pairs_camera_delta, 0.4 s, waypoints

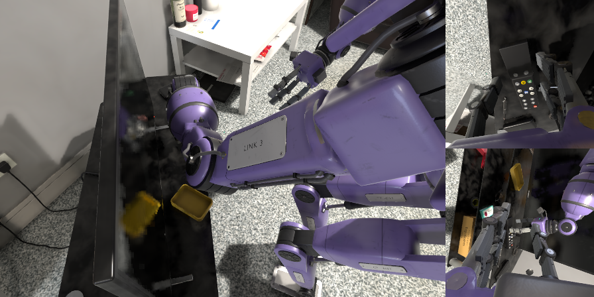R 178 -165 850, -74 67 5, -48 -48 -73, 46. L -137 -72 972, -12 39 91, -89 36 -28, 68. Camera 801, 1 -60 -80

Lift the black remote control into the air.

R: position x=+0 y=+0 z=+0 grip=+1 | L: position x=-7 y=+16 z=+35 rotation rx=-5.5 ry=+1.6 rz=-2.4 grip=+1
